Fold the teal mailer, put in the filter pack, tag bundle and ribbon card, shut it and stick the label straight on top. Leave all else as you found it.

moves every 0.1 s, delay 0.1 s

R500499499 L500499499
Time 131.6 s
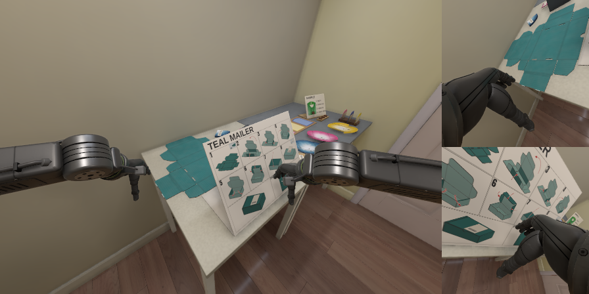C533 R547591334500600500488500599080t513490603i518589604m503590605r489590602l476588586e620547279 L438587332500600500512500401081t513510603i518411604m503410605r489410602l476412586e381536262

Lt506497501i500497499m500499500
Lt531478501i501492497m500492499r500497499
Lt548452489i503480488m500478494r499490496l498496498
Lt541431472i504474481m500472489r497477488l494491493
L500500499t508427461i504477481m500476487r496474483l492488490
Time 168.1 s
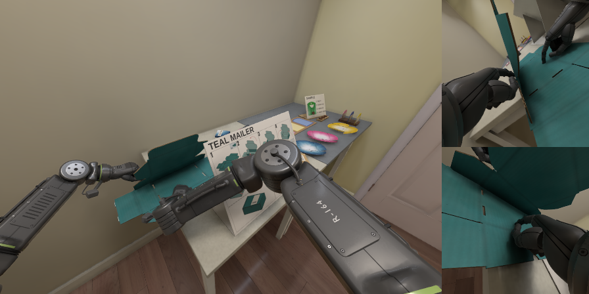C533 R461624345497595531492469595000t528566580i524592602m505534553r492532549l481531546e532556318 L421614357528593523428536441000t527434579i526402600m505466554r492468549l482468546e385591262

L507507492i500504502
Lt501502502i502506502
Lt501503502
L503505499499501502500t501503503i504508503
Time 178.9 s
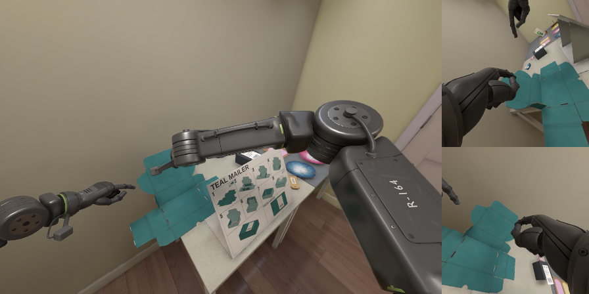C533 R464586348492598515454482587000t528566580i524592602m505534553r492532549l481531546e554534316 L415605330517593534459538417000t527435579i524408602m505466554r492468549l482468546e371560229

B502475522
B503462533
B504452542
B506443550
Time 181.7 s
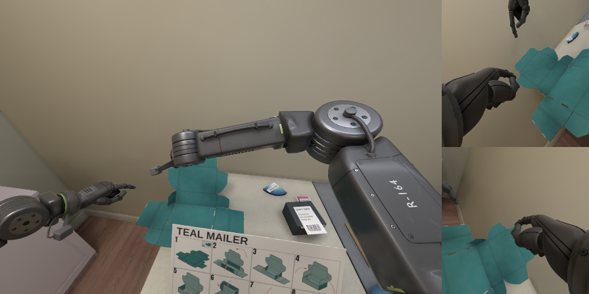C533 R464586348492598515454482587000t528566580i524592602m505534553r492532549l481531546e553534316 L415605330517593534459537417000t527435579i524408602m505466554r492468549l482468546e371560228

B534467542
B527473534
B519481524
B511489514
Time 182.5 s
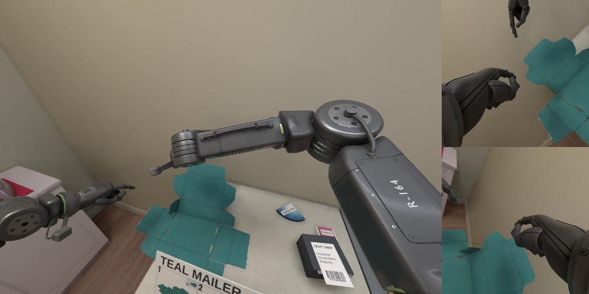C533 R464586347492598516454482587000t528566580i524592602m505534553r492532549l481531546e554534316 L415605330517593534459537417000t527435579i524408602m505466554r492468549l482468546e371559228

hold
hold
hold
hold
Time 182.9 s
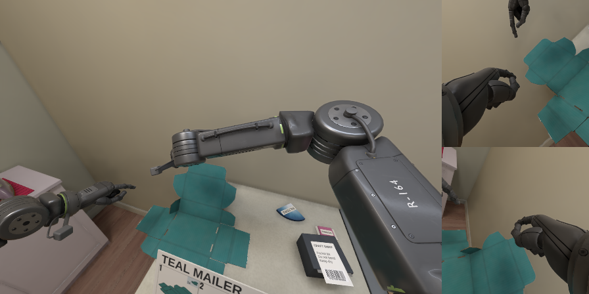C533 R464586348492598515454482587000t528566580i524592602m505534553r492532549l481531546e554534316 L415605330517593534459537417000t527435579i524408602m505466554r492468549l482468546e371560228

hold
hold
hold
R507519497500496500500 L503510498501504499500
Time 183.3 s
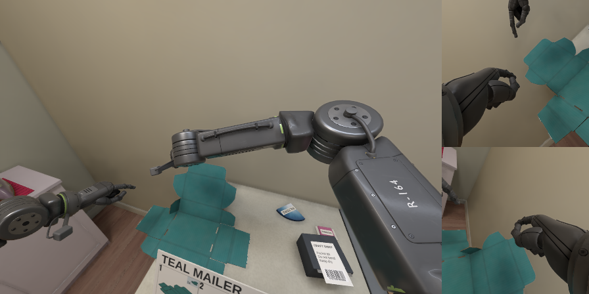C533 R464586348492598516454482587000t528566580i524592602m505534553r492532549l481531546e554534316 L415605330517593534459538417000t527435579i524408602m505466554r492468549l482468546e371560229

R513538494499493500500 L503520496503508498500
R518554492499490499500e518529507 L504529495504510497500
R519557492499489499500e518531506 L504530495504511496500
R519558492499489499500e517530504 L503531496504511496500
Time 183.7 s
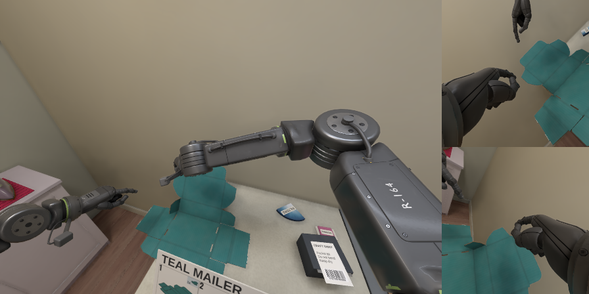C533 R467596346491599514449483584000t528566580i524592602m505534553r492532549l481531546e558540318 L416611330521592534454540421000t527435579i524408602m505466554r492468549l482468546e371561229

R518558491499489499500 L503531495505511496500
R518558492499489500500 L504531496505511497500
R518557492499489500500 L504530495505511497500
R518558492499489499500e514535500 L505529496505511496500
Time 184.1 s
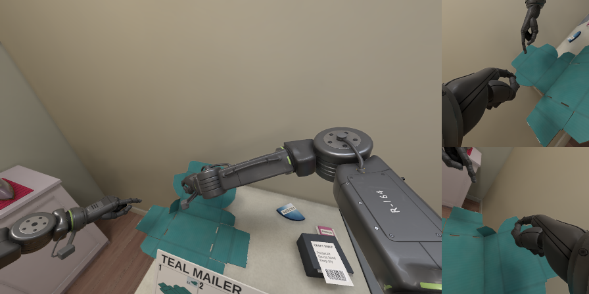C533 R473618344490599512437485576000t528566580i524592602m505534553r492532549l481531546e565554319 L417622328531588536445547431000t527435579i524408602m505466554r492468549l482468546e372569231

R518558493499489499500e511534498 L505530495505511496500e507534503
R517558494499489499500e510534497 L505530496505511496500e510540503
R518558496499490500500e510536495 L504531495505511497500e513543502
R518559497500490500500e509537494 L504531496504511497500e516545503
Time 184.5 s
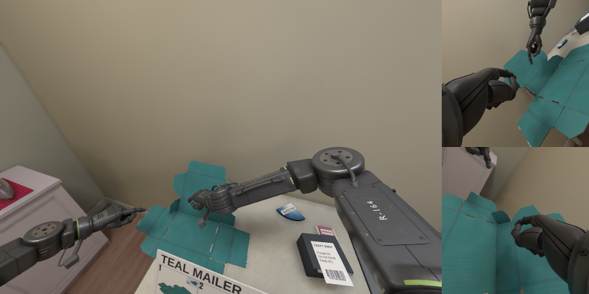C533 R478636342490599510428486568000t528566580i524592602m505534553r492532549l481531546e568563319 L419632327538585536440553440000t527435579i524408602m505466554r492468549l482468546e374578232

R518558499500490500500e506536493 L505531496504510497500e518543504
R515551503500492500500e502533493 L506531496504509497500e519542504
R512541508e499527494 L506533495503507497500e521540503
R508525513e496515497 L506534495503505496500e522538503
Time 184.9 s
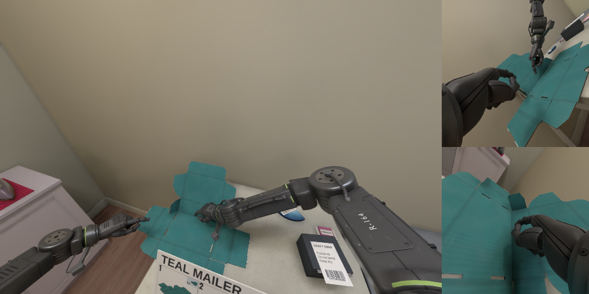C533 R484658342489599508420487559000t528566580i524592602m505534553r492532549l481531546e570578316 L421644326547581535435559452000t527435579i524408602m505466554r492468549l482468546e381597233

R507511516e495504500 L506534494502504496500e522534504
R508502522e494496503 L506534495503503496500e521529506
R510499528i500501499e493492504 L506534495503503497500
R511499532e490490505 L506534495503503497500
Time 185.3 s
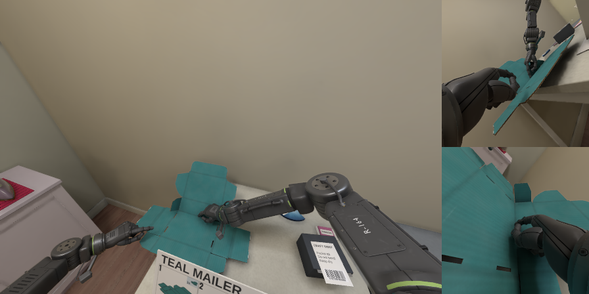C533 R486663347489599508420487558000t528566580i524592602m505534553r492532549l482531546e569578316 L422654325552578535436563456000t527435579i524408602m505466554r492468549l482468546e386605234

R511499534e487489505 L506532495502503497500
R511499534i500499500e485490505 L505523496
R510498530500499500500e484489505
R506494512500495499500e485483506
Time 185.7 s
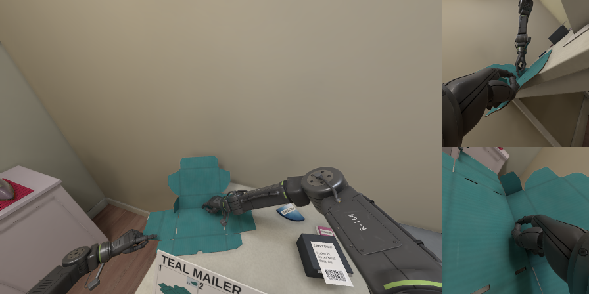C533 R489663359489599508420487558000t528566580i524593601m505534553r492532549l482531546e565575317 L424665323557574535437567460000t527435579i524408602m505466554r492468549l482468546e393612237

R501490492499491497500i499499501e488477506
R497487476498487495500
R496488472497487495500
R498491479498490496500
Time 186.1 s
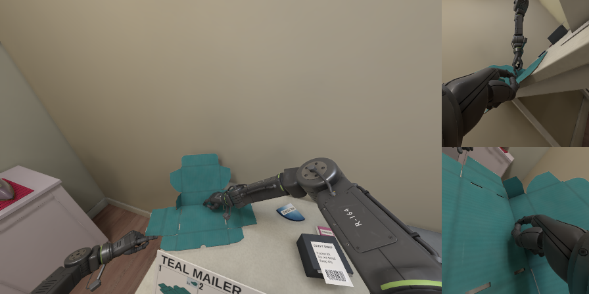C533 R490660359491599506415489551000t528566580i524592602m505534553r492532549l482531546e562568319 L424666323556575535437567460000t527435579i524408602m505466554r492468549l482468546e393613238

Ri500501500
hold
hold
hold
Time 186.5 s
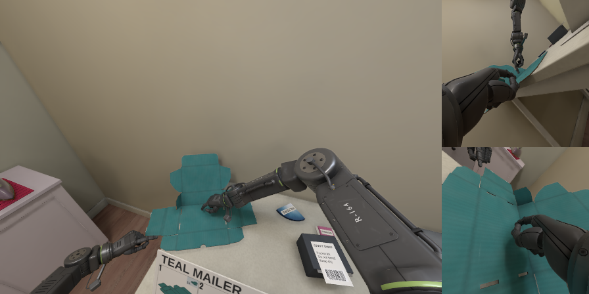C533 R490658354494600504410493544000t528566580i524593602m505534553r492532549l482531546e560563320 L424666323556575535437567460000t527435579i524408602m505466554r492468549l482468546e393613238

hold
hold
hold
R500499499 L501499498
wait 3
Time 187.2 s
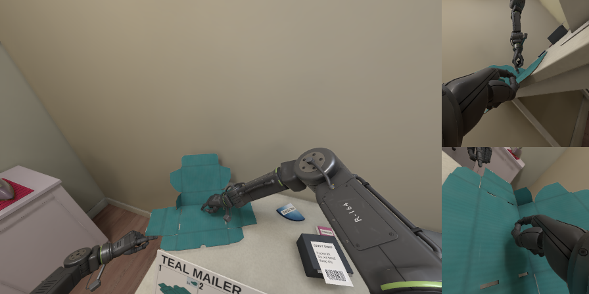C533 R489658354494600504410493544000t528566580i524593602m505534553r492532549l482531546e559563320 L424666323556575535437567460000t527435579i524408602m505466554r492468549l482468546e393612237

R505501503501506502500 L497497496497499505500
R508503508502512504500 L493496493493497511500
R511505512502517505500 L490494490490496516500
R511506513503518505500 L491494490489496517500
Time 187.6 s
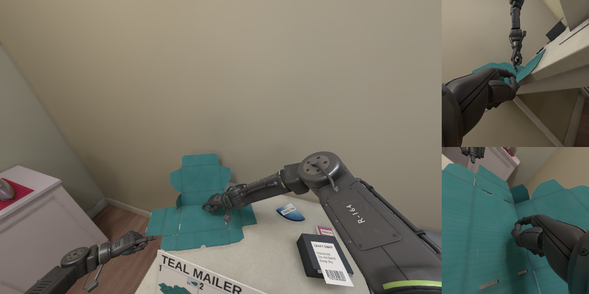C533 R491659356492600505414491550000t528566580i524593602m505534553r492532549l482531546e562565319 L423666322550580533433560456000t527435579i524408602m505466554r492468549l482468546e391610236

R509508509502513504500 L492498493489497517500
R505509505 L493504497489498517500
R502510501 L494510501489499517500
R501510500 L494512505489500516500
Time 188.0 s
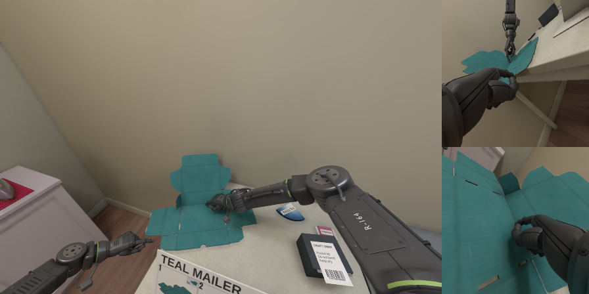C533 R493662360489599508423486562000t528566580i524593602m505534553r492532549l482531546e569574317 L419666320532592522425539447000t527435579i524408602m505466554r492468549l482468546e383601234

R501507499 L496509510492500512500
Ri500499500 L496504515
L494501520
Ri500498500 L491500522
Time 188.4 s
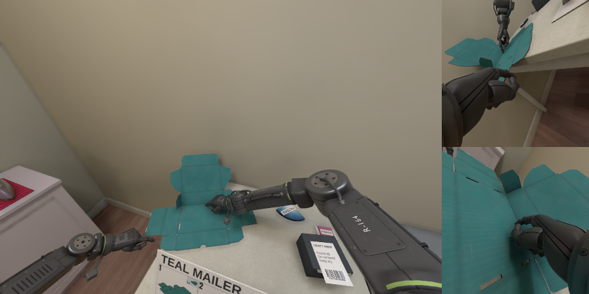C533 R493664360488599508423486562000t528566580i524594602m505534553r492532549l482531546e569577317 L417670323520597514421524444000t527435579i524408602m505466554r492468549l482468546e382599240

Ri500499500 L489499524
R500501499i501497501 L488499524i500499499
R500501498500500499500 L488498525
L489498525e511504526
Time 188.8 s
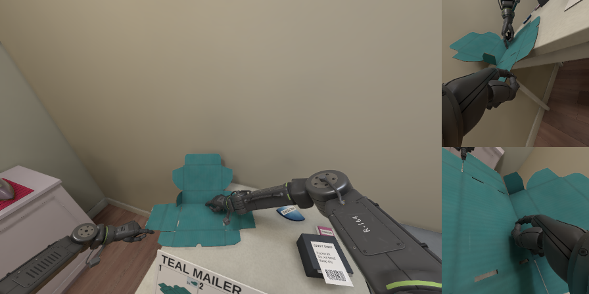C533 R493664360489599509423486562000t528566580i524595601m505534553r492532549l482531546e569577316 L412670332520597514421524444000t527435579i524409602m505466554r492468549l482468546e387602248

Ri501495502 L490499526e513503528
L491499527e514502530
Ri501494502 L492499527i499498499e517502531
L493499524501500500500
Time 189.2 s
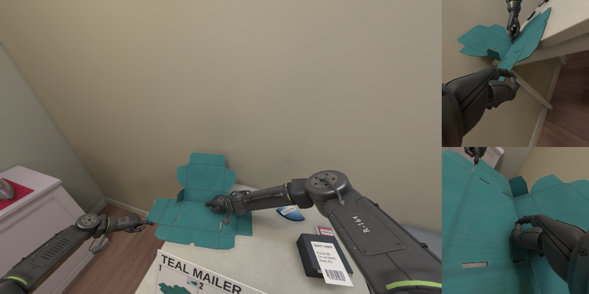C533 R493664360489599509423486562000t528566580i524595601m505534553r492532549l482531546e569577316 L409670340520597514421524444000t527435579i525408602m505466554r492468549l482468546e390603255

Ri501494502 L494499507503500496500
Ri500494502 L495500488506500492500i499499500
L499500470508500488500i499500500
Ri500494503 L504499463510500486500i500501501
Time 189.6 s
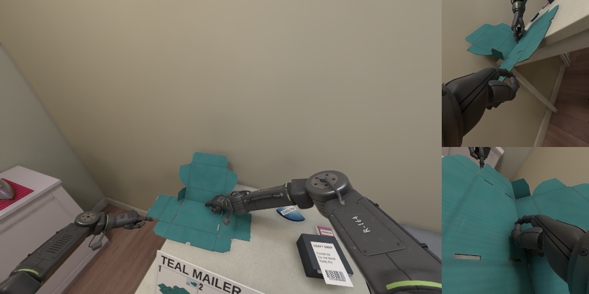C533 R492664359488599509423485562000t528566580i525594601m505534553r492532549l482531546e569577316 L406670342526595517422531445000t527435579i524406601m505466554r492468549l482468546e393604260

R501501498i500494503 L508499460511501485500
Ri500493503 L510499461510501485500
L508499472507501489500
Ri500494502
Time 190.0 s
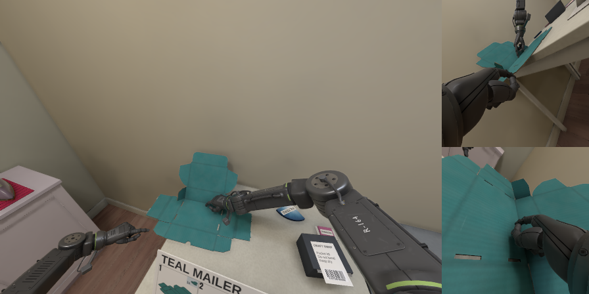C533 R493664360488599509423485562000t528566580i524594602m505534553r492532549l482531546e569577316 L409670330541587528428550451000t527435579i524407602m505466554r492468549l482468546e391608247

hold
L501499499
Ri500493502
R501500498 L503500497501500499500
R500494495499497499500i500492502 L516505490504499494500
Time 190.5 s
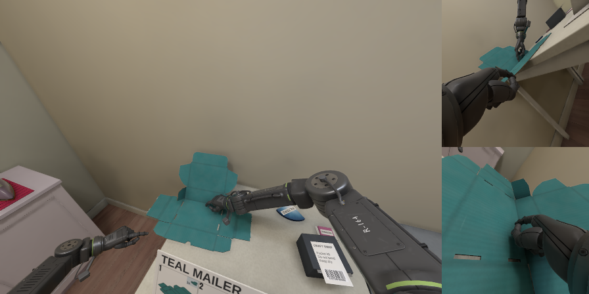C533 R493664360488599509423485562000t528566580i525593602m505534553r492532549l482531546e569577316 L410669328544585530430553452000t527435579i524407602m505466554r492468549l482468546e391609244

R498487492499494498500 L530511482508498489500
R496487490498489497500 L538514481509498488500
R494491490498484496500i500501500 L539514486508498489500
R494496491497481496500i500505499 L535513496505499492500
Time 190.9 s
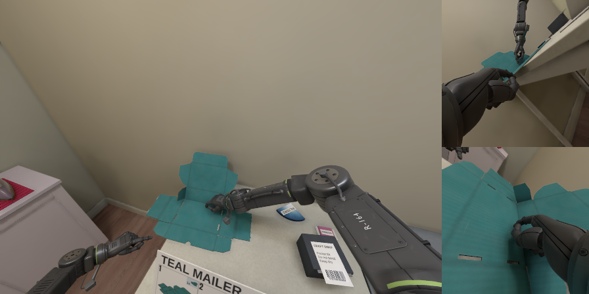C533 R492661358490599508419487558000t528566580i524586604m505534553r492532549l482531546e568573317 L418672324551578536436563455000t527435579i524407602m505466554r492468549l482468546e395614239

R493499492497480496500i500506499 L532512504503500495500
R496504495498486497500i500504499 L526508510
R499509496 L520502512
R501512498 L512493510
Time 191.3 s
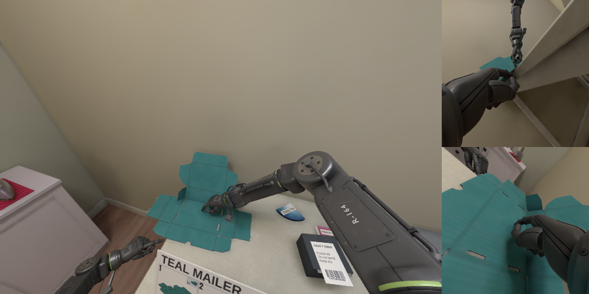C533 R490661355493600503408492539000t528566580i525592602m505534553r492532549l482531546e558565320 L429676324556572540441569458000t527435579i524407602m505466554r492468549l482468546e402620239

R501513498 L506485505
R501509499 L503479500499501502500
Ri499499500 L503477499498501503500i501499499
R500507499 L503482500i501498499
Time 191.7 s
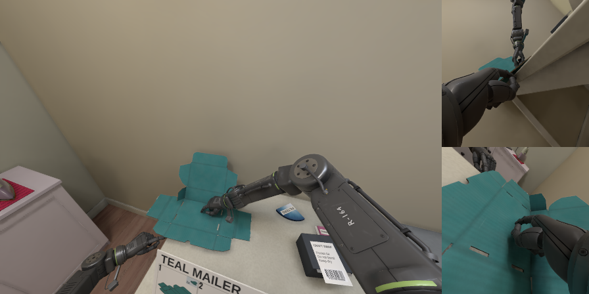C533 R489663355492600503408492537000t528566580i525595601m505534553r492532549l482531546e557568320 L431673327556573540441569458000t527435579i523410603m505466554r492468549l482468546e401620240

Ri499496502 Li501497499
Ri499496502 Li501495498
L501498500i502493498
Ri499494502 Li502491497
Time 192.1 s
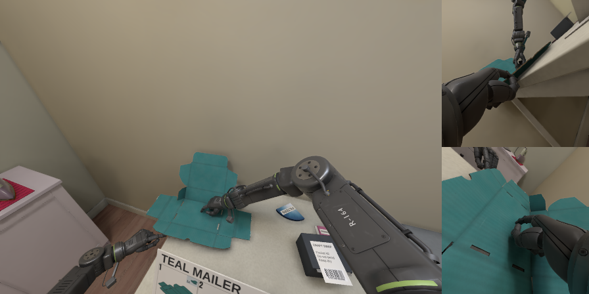C533 R489663356491600503408490537000t528566580i525596601m505534553r492532549l482531546e559569320 L432669327554575538439567457000t527435579i523416605m505466554r492468549l482468546e398618238

Ri498494502 L501497500500501500500
L505489503498503503500i502490496
L510479506495505508500i502489496
L515471512493507512500i503488495
